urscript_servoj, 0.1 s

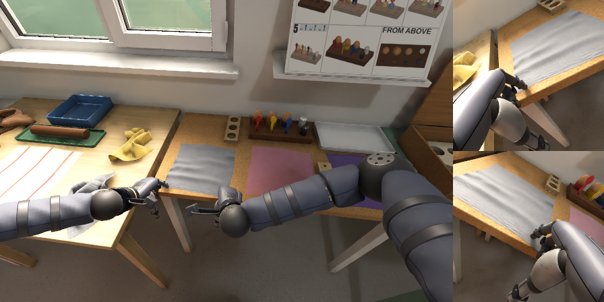R joints 75 10 -118 105 -162 74 -55, 459 67 5, 12 21 -97, 99 0 13, 70, tips 15 -13 123, 15 102 124, 6 44 74, -10 40 66, -22 39 59. L joints 50 72 -89 118 10 -37 90, 465 268 7, 11 -21 -97, -99 0 -12, 68, tips 15 12 123, 15 -98 126, 6 -44 74, -10 -40 66, -21 -39 60. Torso joints 665. Base. Head 6 46. Camera 129 8 618, 69 7 -72, 10 -99 0
servoj([1.3129, 0.1732, -2.0642, 1.8388, -2.8351, 1.2835, -0.9534]) # right
rq_move(68) # right
set_thumb([0.015, -0.013, 0.123]) # right
set_index([0.015, 0.102, 0.124]) # right
set_middle([0.006, 0.044, 0.074]) # right
set_ring([-0.010, 0.040, 0.066]) # right
set_little([-0.022, 0.039, 0.059]) # right
servoj([0.8661, 1.2555, -1.5574, 2.0575, 0.1769, -0.6375, 1.5696]) # left
rq_move(75) # left
set_thumb([0.015, 0.012, 0.123]) # left
set_index([0.015, -0.098, 0.126]) # left
set_middle([0.006, -0.044, 0.074]) # left
set_ring([-0.010, -0.040, 0.066]) # left
set_little([-0.021, -0.039, 0.060]) # left
set_torso([0.665])
set_base([0.000, 0.000, 0.0000])
set_head([0.1032, 0.8023])

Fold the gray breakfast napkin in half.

servoj([1.3103, 0.1739, -2.0629, 1.8345, -2.8165, 1.2779, -0.9572]) # right
rq_move(95) # right
set_thumb([0.015, -0.005, 0.124]) # right
set_index([0.015, 0.094, 0.127]) # right
set_middle([0.006, 0.043, 0.074]) # right
set_little([-0.021, 0.039, 0.059]) # right
servoj([0.8724, 1.2513, -1.5639, 2.0515, 0.1995, -0.6387, 1.5555]) # left
rq_move(115) # left
set_thumb([0.015, -0.002, 0.124]) # left
set_index([0.015, -0.088, 0.127]) # left
set_ring([-0.010, -0.040, 0.065]) # left
